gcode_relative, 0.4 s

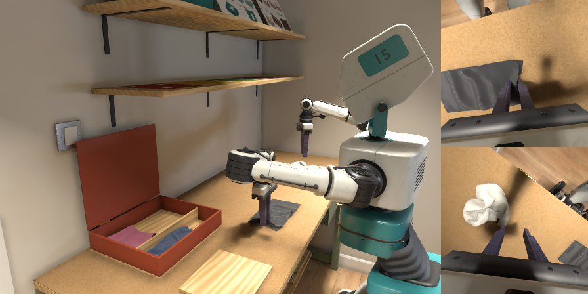R 504 -425 152, 0 0 -100, -57 82 0, 49. L 403 117 13, 1 -6 -100, -12 99 -6, 20. Base. Camera -179 1091 596, 62 -75 -25, -77 -63 -1

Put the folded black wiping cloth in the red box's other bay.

T2 G91 G1 X0.5 Y-4.1 Z0.6 A-1.1 B0.0 C-0.1 S12.2
